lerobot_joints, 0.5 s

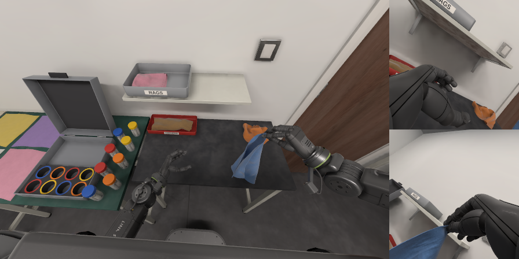R joints 12 95 -49 131 65 35 2, 413 -213 340, 59 60 -54, 37 38 84, 0, tips 14 40 104, 22 42 105, 6 43 108, -11 38 102, -23 40 92. L joints -24 15 -15 113 -76 13 158, 401 53 171, 35 -92 -17, -93 -33 -17, 50, tips 12 -8 105, 18 -71 105, 3 -71 105, -10 -71 102, -23 -73 92. Torso joints 845. Base. Camera 127 3 709, 63 4 -78, 6 -100 0
{"right_j1.pos": 11.6, "right_j2.pos": 94.6, "right_j3.pos": -48.9, "right_j4.pos": 130.8, "right_j5.pos": 65.3, "right_j6.pos": 35.1, "right_j7.pos": 1.6, "right_grip.pos": 0, "right_thumb_x.pos": 14.2, "right_thumb_y.pos": 40.2, "right_thumb_z.pos": 104.4, "right_index_x.pos": 22.5, "right_index_y.pos": 41.9, "right_index_z.pos": 105.5, "right_middle_x.pos": 5.7, "right_middle_y.pos": 43.4, "right_middle_z.pos": 107.6, "right_ring_x.pos": -10.9, "right_ring_y.pos": 38.1, "right_ring_z.pos": 102.1, "right_little_x.pos": -23.0, "right_little_y.pos": 39.6, "right_little_z.pos": 91.6, "left_j1.pos": -23.6, "left_j2.pos": 14.6, "left_j3.pos": -15.3, "left_j4.pos": 113.2, "left_j5.pos": -76.2, "left_j6.pos": 13.2, "left_j7.pos": 158.4, "left_grip.pos": 62, "left_thumb_x.pos": 12.3, "left_thumb_y.pos": -8.2, "left_thumb_z.pos": 104.6, "left_index_x.pos": 17.9, "left_index_y.pos": -70.5, "left_index_z.pos": 104.9, "left_middle_x.pos": 3.4, "left_middle_y.pos": -70.6, "left_middle_z.pos": 105.2, "left_ring_x.pos": -10.2, "left_ring_y.pos": -70.6, "left_ring_z.pos": 102.1, "left_little_x.pos": -22.9, "left_little_y.pos": -73.2, "left_little_z.pos": 91.9, "t1.pos": 844.6, "forward.pos": 0.0, "left.pos": 0.0, "turn_left.pos": 0.0}

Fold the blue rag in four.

{"right_j1.pos": 15.3, "right_j2.pos": 87.5, "right_j3.pos": -45.3, "right_j4.pos": 137.5, "right_j5.pos": 80.7, "right_j6.pos": 25.9, "right_j7.pos": -14.4, "right_grip.pos": 0, "right_thumb_x.pos": 14.0, "right_thumb_y.pos": 56.2, "right_thumb_z.pos": 97.4, "right_index_x.pos": 16.5, "right_index_y.pos": 31.9, "right_index_z.pos": 101.5, "right_middle_x.pos": 3.7, "right_middle_y.pos": 33.4, "right_middle_z.pos": 102.6, "right_ring_x.pos": -10.9, "right_ring_y.pos": 38.0, "right_ring_z.pos": 102.2, "right_little_x.pos": -23.0, "right_little_y.pos": 39.5, "right_little_z.pos": 91.6, "left_j1.pos": -23.6, "left_j2.pos": 14.6, "left_j3.pos": -15.3, "left_j4.pos": 113.2, "left_j5.pos": -76.2, "left_j6.pos": 13.2, "left_j7.pos": 158.4, "left_grip.pos": 62, "left_thumb_x.pos": 12.4, "left_thumb_y.pos": -7.9, "left_thumb_z.pos": 104.6, "left_index_x.pos": 17.9, "left_index_y.pos": -69.9, "left_index_z.pos": 104.9, "left_middle_x.pos": 3.4, "left_middle_y.pos": -70.8, "left_middle_z.pos": 105.2, "left_ring_x.pos": -10.2, "left_ring_y.pos": -70.8, "left_ring_z.pos": 102.1, "left_little_x.pos": -22.8, "left_little_y.pos": -73.2, "left_little_z.pos": 91.9, "t1.pos": 844.6, "forward.pos": -0.1, "left.pos": 0.0, "turn_left.pos": 0.0}
